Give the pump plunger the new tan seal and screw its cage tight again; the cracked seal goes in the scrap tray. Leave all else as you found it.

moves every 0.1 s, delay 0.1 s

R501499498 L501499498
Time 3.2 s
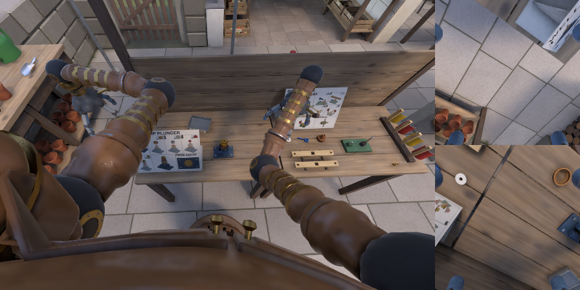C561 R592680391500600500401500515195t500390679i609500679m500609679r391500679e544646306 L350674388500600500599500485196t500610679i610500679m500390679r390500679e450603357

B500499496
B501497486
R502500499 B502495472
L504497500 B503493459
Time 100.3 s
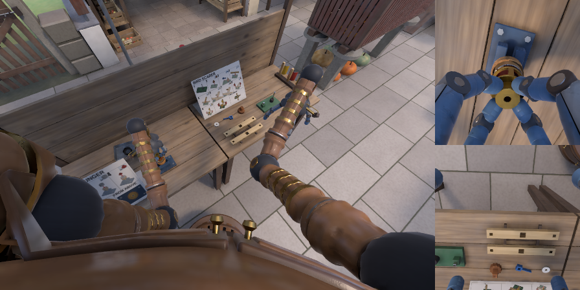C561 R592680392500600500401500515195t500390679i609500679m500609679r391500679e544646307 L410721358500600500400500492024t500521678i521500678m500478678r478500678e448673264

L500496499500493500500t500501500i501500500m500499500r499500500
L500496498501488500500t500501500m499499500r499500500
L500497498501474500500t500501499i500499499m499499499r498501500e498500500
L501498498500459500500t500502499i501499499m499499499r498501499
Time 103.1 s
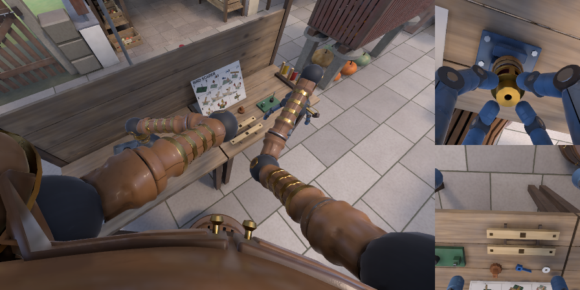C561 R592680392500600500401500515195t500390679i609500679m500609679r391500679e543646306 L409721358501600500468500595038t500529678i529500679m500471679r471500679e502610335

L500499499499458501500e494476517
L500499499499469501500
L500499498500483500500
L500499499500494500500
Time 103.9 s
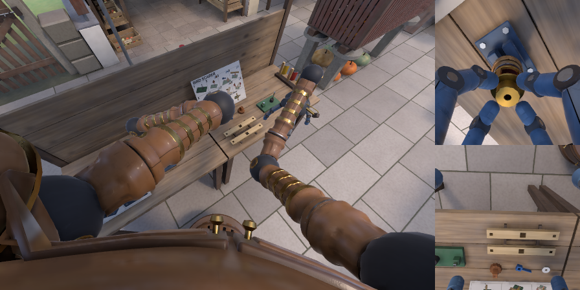C561 R592680392500600500401500515195t500390679i609500679m500609679r391500679e543646306 L410721358500600500427500569038t500529678i529500679m500472679r471500679e500602340

L501500499500504500500
L500499499500504500500t500496500i495500500m500505500r505500500
L500499499500507500500t500496500i495500500m500505500r505500500
L500500499500513500500t500495500i499500500m500502500r502500500
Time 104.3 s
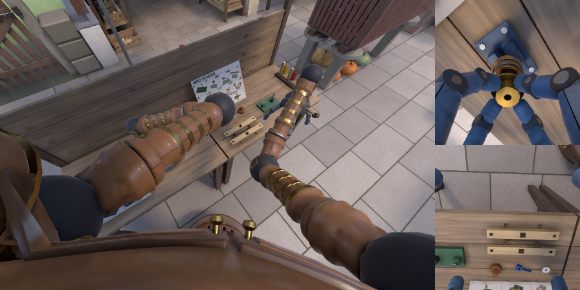C561 R592680392500600500401500515195t500390679i609500679m500609679r391500679e543646306 L410721358500600500433500574029t500525679i524500679m500476679r476500679e500603339

L500500499501526500500t500491495i486500492m500514492r514500492
L500500498501539500500t500482489i471500482m500528482r528500482
L500500498500548500500t500475482i461501472m500539472r538500473
L500499499500552500500t500475484i463500474m500537474r536500475
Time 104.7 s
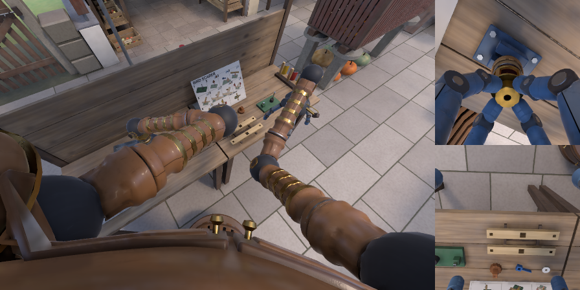C561 R592680392500600500401500515195t500390679i609500679m500609679r391500679e543646306 L410721358500600500482500598024t500522678i522500678m501479678r479500678e503613331

L500499499500554500500
L500498499501554499500t500477485
L500498499501554499500m498536474
L500498499501554500500
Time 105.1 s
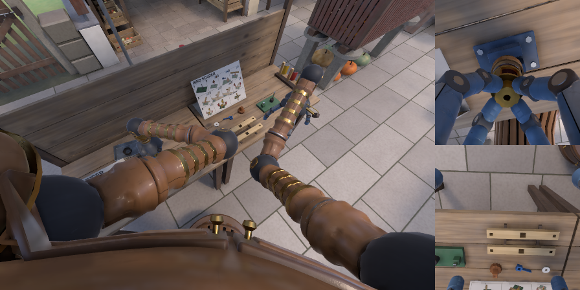C561 R592680392500600500401500515195t500390679i609500679m500609679r391500679e543646306 L410721358500600500560500580024t500522677i522501678m502479678r479499677e504629318

L500498499500554500500
L500498499500554499500
L500498499500554499500
L500498499500554499500i463498474r534502476
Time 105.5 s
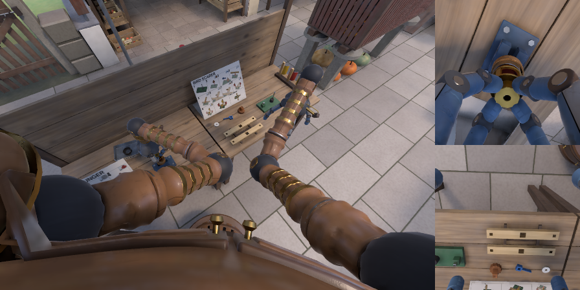C561 R592680392500600500401500515195t500390679i609500679m500609679r391500679e543646306 L410722358499600499600501508024t500522677i522501678m501479678r479499677e498645302

L501498499500554499500
L501498499501554499500
L501498499500554499500
L501498499500554499500
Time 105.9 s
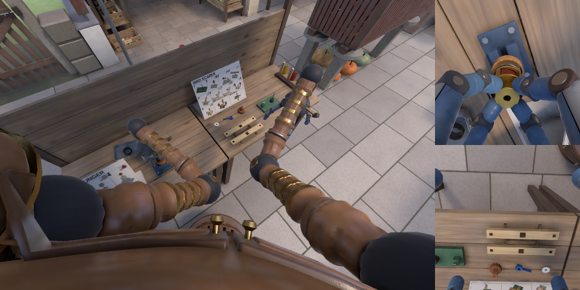C561 R592680392500600500401500515195t500390679i609500679m500609679r391500679e544646306 L410722358499600500573501431024t500522677i522500678m501478678r479499678e486659286

L501498499500554499500
L501498499500554499500
L501498498500554499500
L501498498500554499500
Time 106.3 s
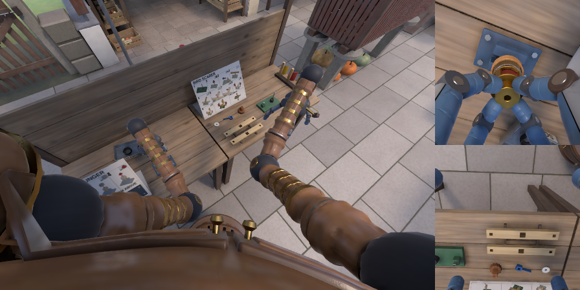C561 R592680392500600500401500515195t500390679i609500679m500609679r391500679e544646307 L410722358499600500497500400024t500522677i522500678m501479678r479499678e467669272

L501498498500554499500
L501498498500553499500
L501498498500551499500
L501498498500550500500
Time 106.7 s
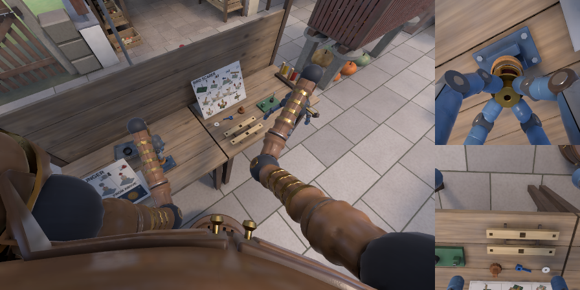C561 R592680392500600500401500515195t500390679i609500679m500609679r391500679e544646307 L410722359500600500425500434024t500522677i522501678m501479678r479499677e451673265

L501498498501548500500
L501498498501547500500
L501498498500543500500
L500498498500534500500
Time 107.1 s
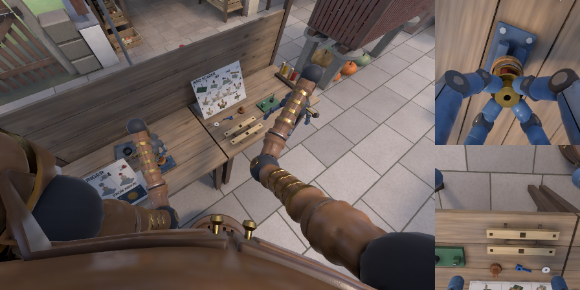C561 R592680392500600500401500515195t500390679i609500679m500609679r391500679e544646307 L410722359500600500400500499024t500522677i522501678m501479678r479499677e448673263

L500498498500522500500i463497474m497536475r534502476
L500498498500510500500
hold
hold
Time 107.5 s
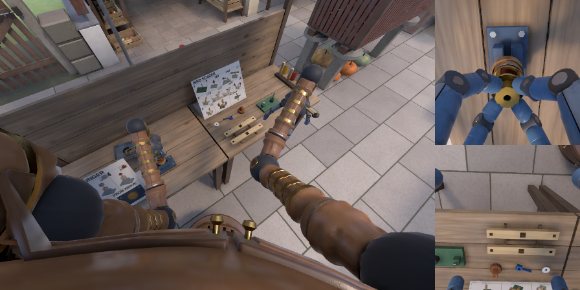C561 R592680392500600500401500515195t500390679i609500679m500609679r391500679e544646307 L410722358500600500402500520024t500522677i522500678m501479678r479499677e447673263

hold
hold
L500497497
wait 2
L500497497500498500500t500488493i480499489m499520489r519502489
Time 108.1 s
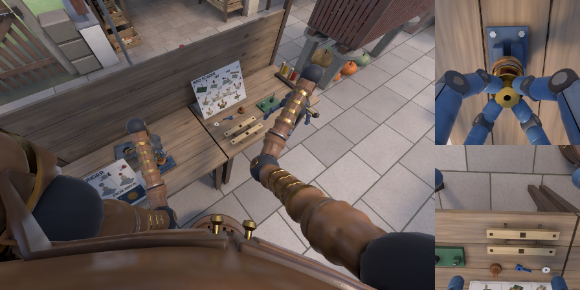C561 R592680392500600500401500515195t500390679i609500679m500609679r391500679e544646306 L410722358500600500402500520024t500522677i522500678m501479678r479499677e448673263

L500497497500496500500t500501500i499500500m500501500r501500500e493501499
L500497497500494501500i501500500m500499500r499500500e493501499
L500498498500489501500t500501500i501500500m500499500r499500500
L501498498500475500500t500502500i502500499m500499499r500501499
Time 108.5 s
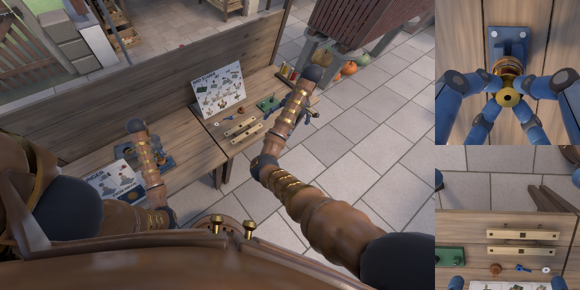C561 R592680392500600500401500515195t500390679i609500679m500609679r391500679e543646307 L410721358500600500401500512028t500524678i524501678m501476679r476499679e447673263

L501499498500460500500t500503500i503500500m500498499r499501499
L501499498500453500500t500501500r499501499e500500502
L501499499500451500500r499501499
L500499498500450500500e506499504
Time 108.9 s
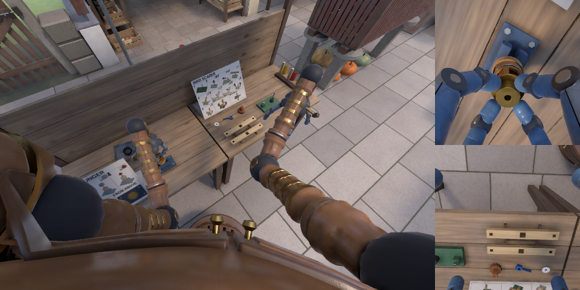C561 R592680392500600500401500515195t500390679i609500679m500609679r391500679e544646307 L410721358500600500412500453032t500526678i526501678m501474678r474499678e450673264

L500500498500449500500t500501500i501500500m500498500r498500500
L502500498500448500500i502499500r498500501
L501499498500447501500t500502501m499498501r498500501
L502499499500447501500t500502501
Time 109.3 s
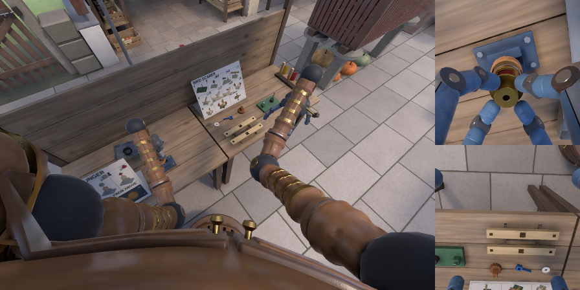C561 R592680392500600500401500515195t500390679i609500679m500609679r391500679e544646307 L410721358501600500473500404034t500526678i527500678m501473678r473500678e463670270

L501499499500446501500e543485528
L500499499500446501500i501500500m500499500r499500500
L500499499500446501500t500501500
L501499498499446501500
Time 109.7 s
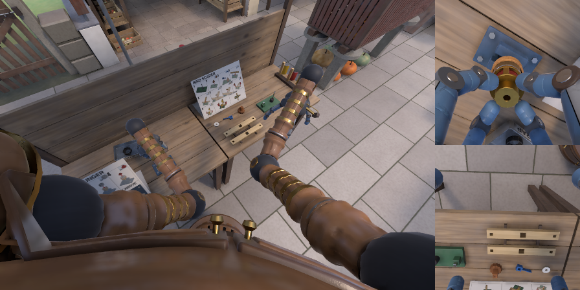C561 R592680392500600500401500515195t500390679i609500679m500609679r391500679e543646307 L410721358501600500553500415037t500528678i528500678m500471679r472500678e481662283

L501499498499446501500
L501499499500446501500
L501499499500446501500
L500499498499446501500
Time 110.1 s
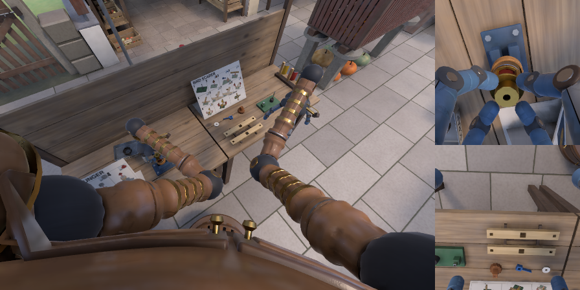C561 R592680392500600500401500515195t500390679i609500679m500609679r391500679e543646307 L410721358501600500598499483038t500529678i529500678m500471679r471500678e496648300

L500499498499446501500
L501499499500446501500
L501499499500446501500
L500499498499446501500
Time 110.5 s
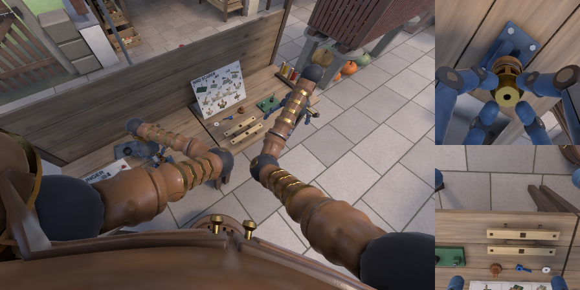C561 R592680392500600500401500515195t500390679i609500679m500609679r391500679e543646306 L410721358501600500579499562039t500529678i529500678m500471679r471500678e503632316

L500499498499446500500
L501499499500446500500
L501499499499447501500
L501499498499447501500
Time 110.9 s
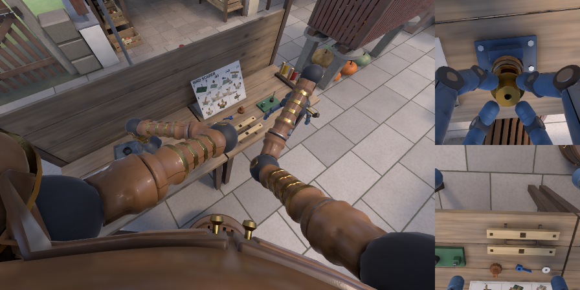C561 R592680392500600500401500515195t500390679i609500679m500609679r391500679e543646306 L410721358501600501507499600039t500529678i529500678m500471679r471500678e503615330

L501499499500446501500
L500499499500453500500
L500499499499464500500
L501499499499478500500
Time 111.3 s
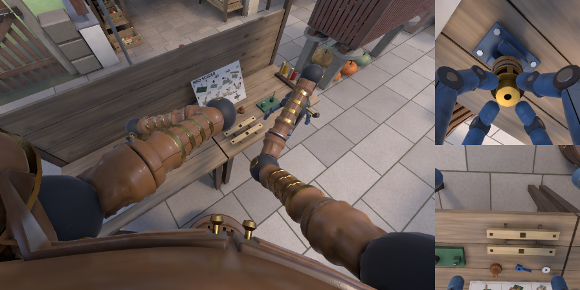C561 R592680392500600500401500515195t500390679i609500679m500609679r391500679e543646306 L409721358501600501437500577039t500529678i529500678m500471679r471500678e499602340

L501499499500492500500
L500499498
hold
hold
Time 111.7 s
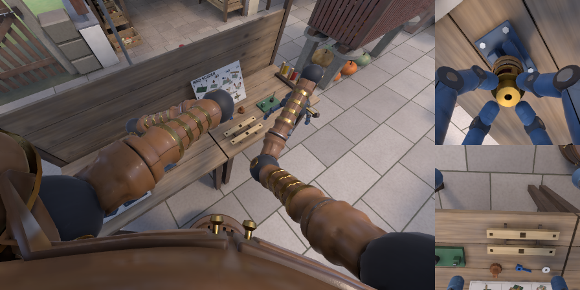C561 R592680392500600500401500515195t500390679i609500679m500609679r391500679e543646306 L410721358500600500427500568039t500529678i529500678m500471679r471500678e499600341

hold
L500500499
L500501500
hold
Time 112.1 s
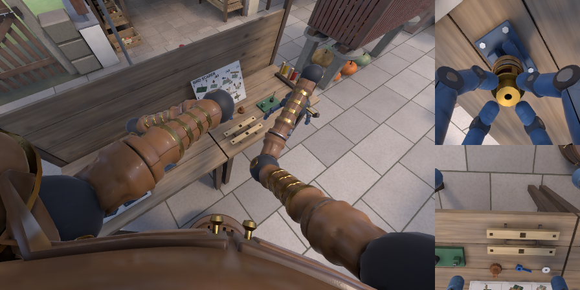C561 R592680392500600500401500515195t500390679i609500679m500609679r391500679e543646306 L410721358500600500427500569039t500529678i529500678m500471679r471500678e499601341

hold
hold
L500499498500501500500t500496500i496500500m500505500r504500500
L500499498500502500500
L500499499500503500500t500496500m500505500
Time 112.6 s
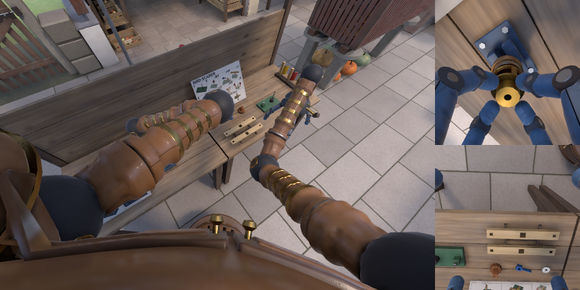C561 R592680392500600500401500515195t500390679i609500679m500609679r391500679e543646306 L410721358500600500428500570032t500526678i527500678m500474679r474500678e499601341

L500499499500504500500t500496500i496500500m500505500r504500500
L500499499500507500500t500496500i496500500m500505500r504500500
L500500499500512500500t500501500i496500500m500505500r504500500
L500500499500526500500t500499500i499500500m500502499r501500500
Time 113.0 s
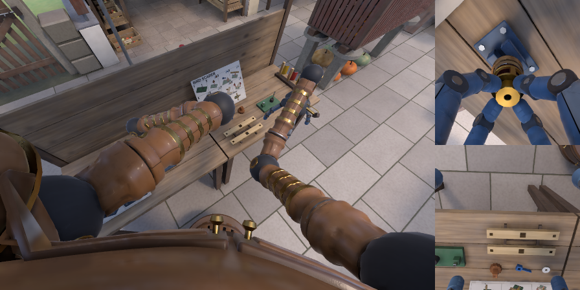C561 R592680392500600500401500515195t500390679i609500679m500609679r391500679e543646306 L410721358500600500437500578027t500524679i523499679m500478680r477500679e500603339

L500500499500539500500t500489494i486501492m501516491r515500492
L500500498501548500500t500478488i472501482m501530481r528499482e508535473
L500500499501553500500t500472482i463501473m501538472r537499473
L500499499500554500500i464501475m501537473r535499475
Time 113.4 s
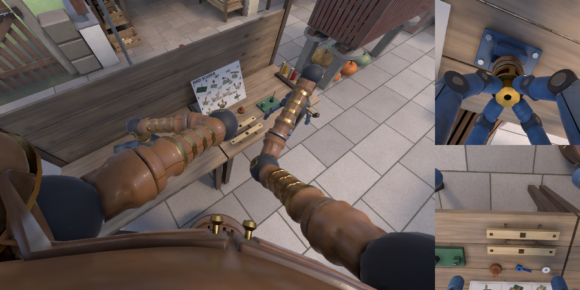C561 R592680392500600500401500515195t500390679i609500679m500609679r391500679e543646306 L410722358500600500502500600023t500522678i522499678m500479678r479500677e504617328

L500499499500554500500
L500498499501554499500t500474484
L500498499501554499500
L500499499500554500500
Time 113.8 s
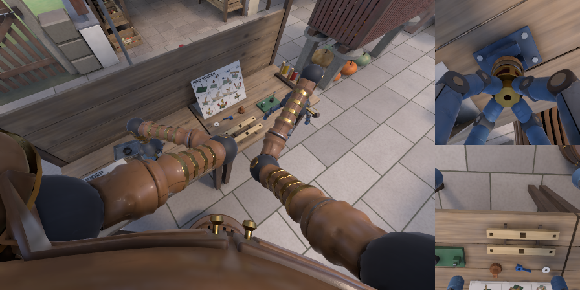C561 R592680392500600500401500515195t500390679i609500679m500609679r391500679e543646306 L410722358500600500576500566023t500522678i522499678m500479678r479500677e503633314

L500499499500554500500
L500498499500554499500
L500498499500554499500
L500499498501554499500
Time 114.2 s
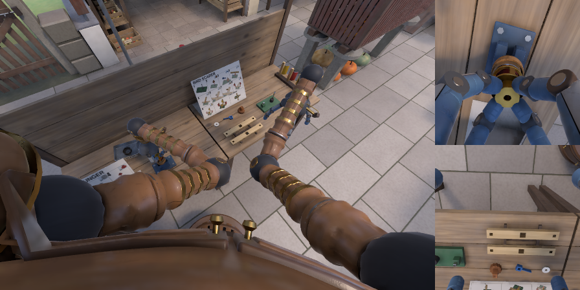C561 R592680392500600500401500515195t500390679i609500679m500609679r391500679e543646306 L410722358499600499599501488023t500522678i522499677m500479678r479500677e496649298

L500498498501554499500
L500498499500554499500
L501498498500554499500
L501498498500554499500
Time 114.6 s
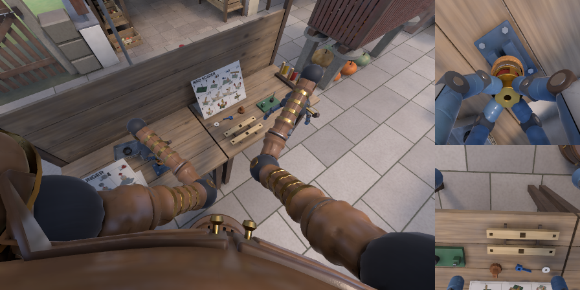C561 R592680392500600500401500515195t500390679i609500679m500609679r391500679e543646306 L410722358499600500557500418023t500521678i522499678m500479678r479500677e482662282

L501498498500554500500t500475484i465503475
L501498498500554500500
L500498498500554499500
L500498498500554499500
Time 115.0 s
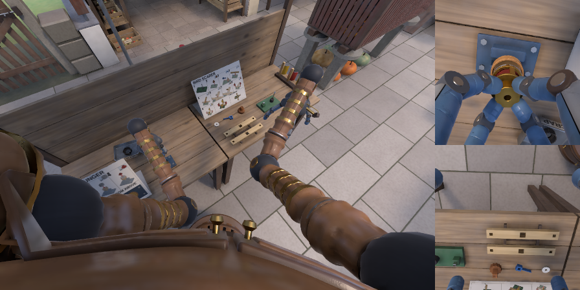C561 R592680392500600500401500515195t500390679i609500679m500609679r391500679e544646307 L410722358499600500477500403023t500522678i522499677m500479678r479500677e462671269

L500498497500553499500
L501498497500551499500
L500498498500550500500
L500498498500549500500
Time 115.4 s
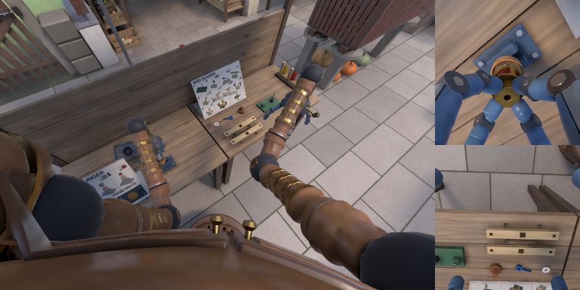C561 R592680392500600500401500515195t500390679i609500679m500609679r391500679e544646307 L410722358500600500414500449023t500522678i522500677m500479678r479500677e450673264

L500498497500547500500
L500498497500542500500
L500498498500534500500
L500498498500522500500
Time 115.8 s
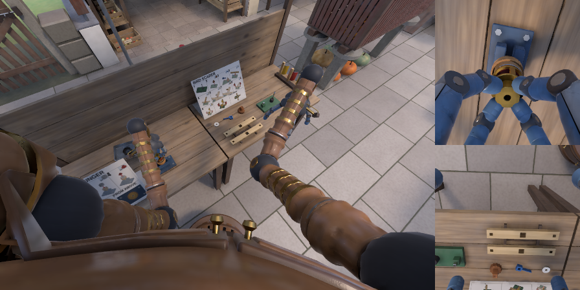C561 R592680392500600500401500515195t500390679i609500679m500609679r391500679e544646307 L410722358500600500401500511023t500522678i522500677m500479678r479500677e447673263

L500498497501509500500
hold
L500498498
hold
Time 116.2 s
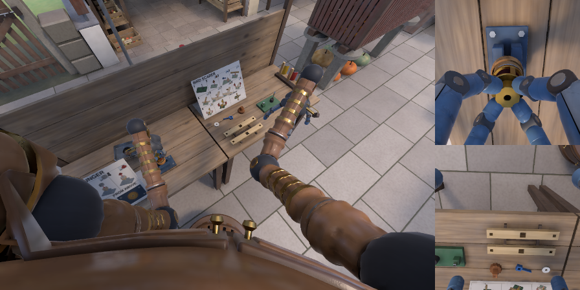C561 R592680392500600500401500515195t500390679i609500679m500609679r391500679e543646307 L410722358500600500402500520023t500522678i522500677m500479678r479500677e448673263

L500498498500499500500t500487493i481501490m500520489r518500490
L500498498500498500500t500501500i499500500m500501500r501500500
L500498498500495500500i501500500m500499500r499500500
L500499498500492500500t500501500m500499500r499500500e491500499
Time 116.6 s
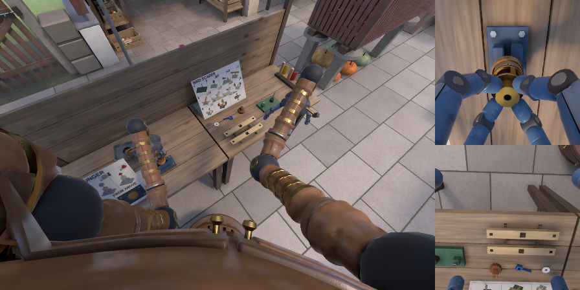C561 R592680392500600500401500515195t500390679i609500679m500609679r391500679e543646307 L410722358500600500401500516027t500524679i523500679m500477679r477499678e448673263

L500499498500482500500t500501499i501500499m500499499r499501499
L500499498500467500500t500502499i502500499m500499499r498501499
L500499498500456500500t500504500i504500500m499497499r497501499e499500501
L501499499500452501500t500503500i503500500r497501499
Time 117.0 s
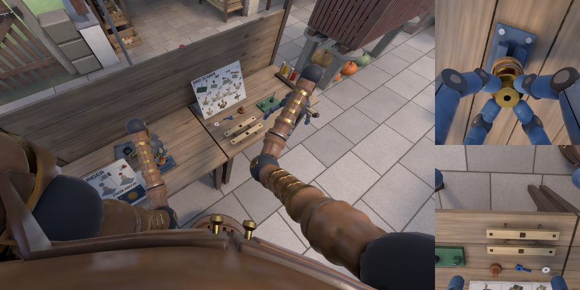C561 R592680392500600500401500515195t500390679i609500679m500609679r391500679e544646307 L410722358500600500405500470032t500526678i525500678m501474679r474499678e449673264

L501500499500451501500t500501500m498498499
L501500498500449500500m500497500r499500500e508500505
L501499498500448500500t500501501i501500501r499500502
L501499498500448500500
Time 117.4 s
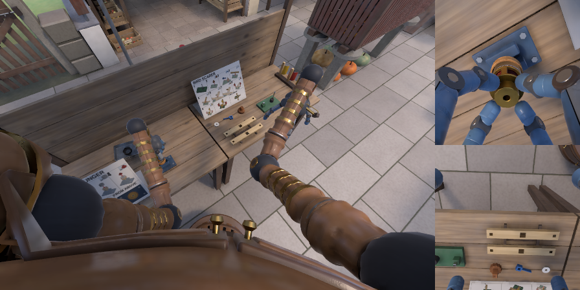C561 R592680392500600500401500515195t500390679i609500679m500609679r391500679e544646307 L410722358500600500453500412036t500527678i527500678m500472678r472500678e454672266

L501499498500447500500t500502501i502500501r499500501
L501499499500446500500
L501499499500446501500
L501499499500446501500
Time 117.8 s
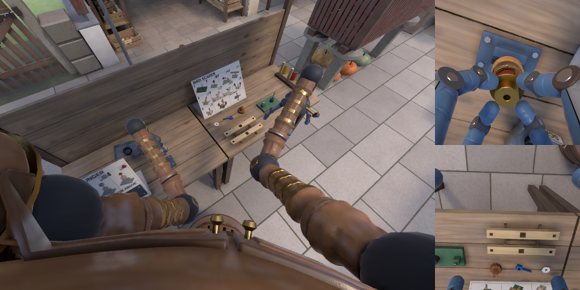C561 R592680392500600500401500515195t500390679i609500679m500609679r391500679e543646307 L410722358501600500534500406039t500529679i529500679m500471678r471500679e473666277

L501499499500446501500
L500499498499446501500
L500499498499446501500
L501499499499446501500
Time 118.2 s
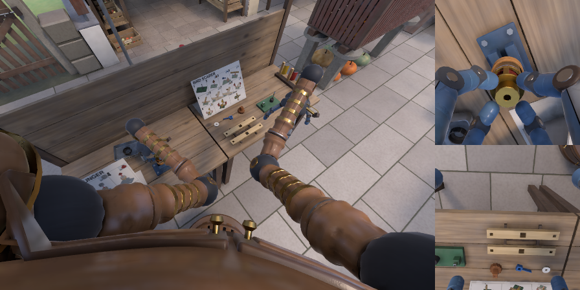C561 R592680392500600500401500515195t500390679i609500679m500609679r391500679e543646307 L409722358501600500593499462039t500529679i529500679m500471678r471500679e490655293

L501499499499446501500
L500499499499446501500
L501499498500446501500
L501499498500446501500
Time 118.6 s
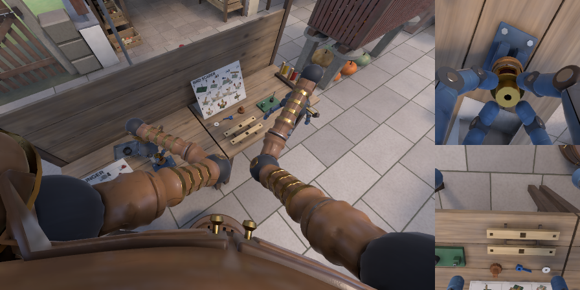C561 R592680392500600500401500515195t500390679i609500679m500609679r391500679e543646306 L409722358501600501590499544039t500529679i529500679m500471678r471500679e500639309

L501499498499447501500
L500499499499447501500
L500500499499446501500e504465530
L500500499499446501500
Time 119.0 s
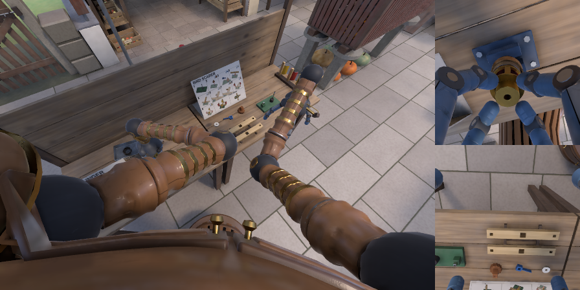C561 R592680392500600500401500515195t500390679i609500679m500609679r391500679e543646306 L409722358501600500528499596039t500529679i529500679m500471678r471500679e503623324

L501499498499446501500
L501499499500446500500
L500499499500449500500
L500499499499458501500
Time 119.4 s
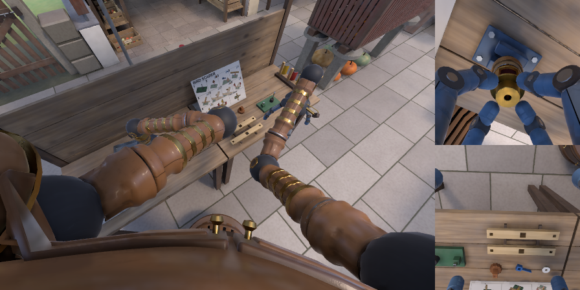C561 R592680392500600500401500515195t500390679i609500679m500609679r391500679e543646306 L409722358501600501448500586039t500529679i529500679m500471678r471500679e501607337

L501499499499471501500
L501499499500485500500
hold
hold
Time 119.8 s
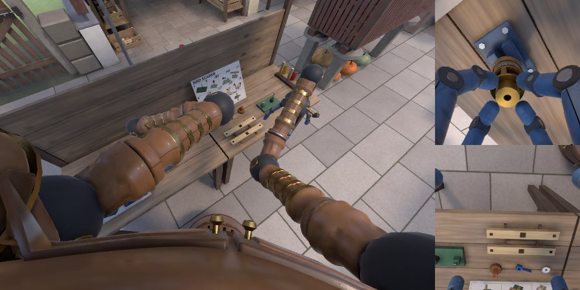C561 R592680392500600500401500515195t500390679i609500679m500609679r391500679e543646306 L410722358500600500427500568039t500529679i529500679m500471678r471500679e500602340

Lt500499500
L500499499500502500500t500495500i495500500m500504500r505500500
L500499499500503500500t500495500
L500500499500504500500t500495500i495500500m500504500r505500500
